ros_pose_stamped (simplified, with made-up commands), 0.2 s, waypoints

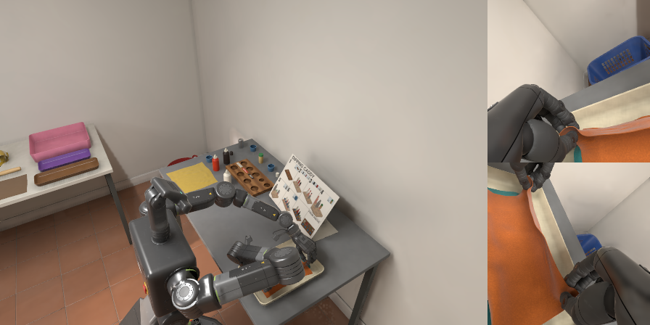R 369 -141 61, 3 -2 -100, 71 -70 4, 0, tips 16 47 121, 21 57 125, 4 54 124, -13 52 121, -27 54 109. L 594 -141 60, 6 -21 -98, -30 93 -22, 0, tips 15 -45 122, 22 -55 125, 4 -55 123, -12 -52 122, -28 -55 109. Base. Camera -76 -811 1281, 38 72 -58, 87 -49 -2
right_pose: {position: {x: 0.3693, y: -0.1413, z: 0.0607}, orientation: {x: 0.923, y: 0.385, z: 0.009, w: 0.017}}
right_gripper: {position: 0.0000}
right_thumb: {thumb_x: 0.0159, thumb_y: 0.0466, thumb_z: 0.1207}
right_index: {index_x: 0.0207, index_y: 0.0575, index_z: 0.1251}
right_middle: {middle_x: 0.0038, middle_y: 0.0536, middle_z: 0.1235}
right_ring: {ring_x: -0.0126, ring_y: 0.0517, ring_z: 0.1214}
right_little: {little_x: -0.0272, little_y: 0.0541, little_z: 0.1094}
left_pose: {position: {x: 0.5938, y: -0.1410, z: 0.0600}, orientation: {x: -0.156, y: 0.981, z: -0.111, w: 0.012}}
left_gripper: {position: 0.0000}
left_thumb: {thumb_x: 0.0153, thumb_y: -0.0450, thumb_z: 0.1216}
left_index: {index_x: 0.0216, index_y: -0.0555, index_z: 0.1250}
left_middle: {middle_x: 0.0037, middle_y: -0.0553, middle_z: 0.1233}
left_ring: {ring_x: -0.0124, ring_y: -0.0519, ring_z: 0.1219}
left_little: {little_x: -0.0278, little_y: -0.0547, little_z: 0.1093}
base: {forward: 0.0000, left: 0.0000, turn_left: 0.000}

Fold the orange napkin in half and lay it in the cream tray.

right_pose: {position: {x: 0.3685, y: -0.1496, z: 0.0465}, orientation: {x: 0.923, y: 0.385, z: 0.009, w: 0.017}}
right_thumb: {thumb_x: 0.0164, thumb_y: 0.0523, thumb_z: 0.1187}
right_index: {index_x: 0.0201, index_y: 0.0482, index_z: 0.1217}
right_middle: {middle_x: 0.0039, middle_y: 0.0526, middle_z: 0.1230}
right_ring: {ring_x: -0.0126, ring_y: 0.0518, ring_z: 0.1214}
right_little: {little_x: -0.0271, little_y: 0.0540, little_z: 0.1094}
left_pose: {position: {x: 0.5935, y: -0.1493, z: 0.0460}, orientation: {x: -0.157, y: 0.981, z: -0.111, w: 0.013}}
left_thumb: {thumb_x: 0.0172, thumb_y: -0.0537, thumb_z: 0.1180}
left_index: {index_x: 0.0207, index_y: -0.0479, index_z: 0.1222}
left_middle: {middle_x: 0.0038, middle_y: -0.0542, middle_z: 0.1229}
left_ring: {ring_x: -0.0124, ring_y: -0.0518, ring_z: 0.1220}
base: {forward: 0.0000, left: 0.0001, turn_left: 0.000}
